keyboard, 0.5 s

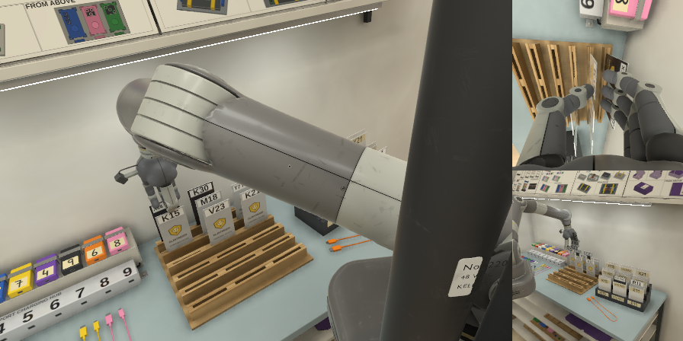R -304 520 717, -9 98 16, -51 -18 84, 12, tips 0 -19 176, 30 17 178, 0 17 178, -30 17 178. Camera 735, -6 53 85, 99 11 0

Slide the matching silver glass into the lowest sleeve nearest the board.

> a3 f2 s1 e1
